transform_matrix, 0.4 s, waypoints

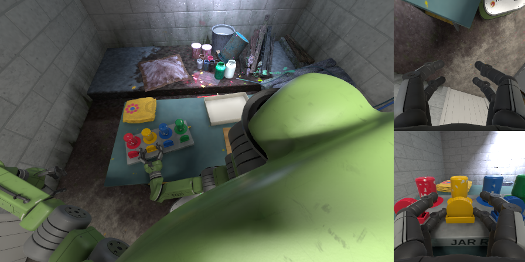R 483 4 71, 95 -30 0, -30 -95 0, 79, tips 19 -48 147, 18 47 147, -18 33 146, -18 -33 146. L 530 412 157, 1 -2 -100, -97 24 -2, 57, tips 19 36 147, 18 -37 147, -18 -37 147, -18 36 147. Base. Head -37 60. Camera 85 -38 797, 39 -30 -87, -60 -80 0
right matrix: 0.003 -0.303 0.953 0.483 0.002 -0.953 -0.303 0.004 1.000 0.003 -0.002 0.071; gripper: 0.079; thumb: 0.019 -0.048 0.147; index: 0.018 0.047 0.147; middle: -0.018 0.033 0.146; ring: -0.018 -0.033 0.146
left matrix: -0.242 -0.970 0.012 0.530 -0.970 0.242 -0.015 0.412 0.012 -0.015 -1.000 0.157; gripper: 0.057; thumb: 0.019 0.036 0.147; index: 0.018 -0.037 0.147; middle: -0.018 -0.037 0.147; ring: -0.018 0.036 0.147
base: 0.000 0.000 0.000
head: -0.646 1.056

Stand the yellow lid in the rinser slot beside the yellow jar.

right matrix: 0.007 -0.303 0.953 0.482 0.001 -0.953 -0.303 0.004 1.000 0.003 -0.006 0.068; gripper: 0.084; thumb: 0.019 -0.050 0.147; index: 0.018 0.049 0.147; middle: -0.018 0.041 0.147; ring: -0.018 -0.041 0.146
left matrix: -0.242 -0.970 0.011 0.531 -0.970 0.242 -0.016 0.412 0.012 -0.015 -1.000 0.157; thumb: 0.019 0.037 0.147; middle: -0.018 -0.036 0.147; ring: -0.018 0.037 0.147
